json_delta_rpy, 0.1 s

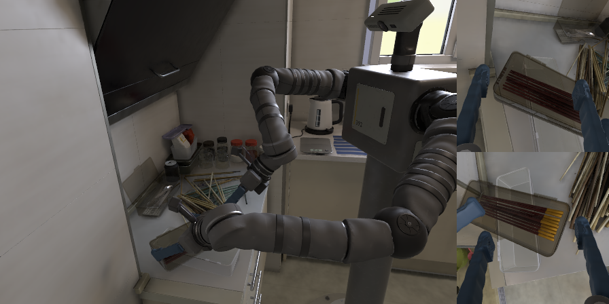R 610 71 148, 62 -16 -77, -51 -83 -24, 121. L 759 157 148, 43 -72 -55, -75 -63 23, 124. Camera 731 811 654, -17 -90 -39, -98 21 -5

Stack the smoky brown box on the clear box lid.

{"right": {"position": {"x": 1.2, "y": -0.7, "z": 0.5}, "rotation": {"roll": -0.7, "pitch": 0.1, "yaw": 3.1}, "grip": 1.00}, "left": {"position": {"x": 0.6, "y": -1.0, "z": 0.7}, "rotation": {"roll": 1.1, "pitch": 1.9, "yaw": 3.7}}}
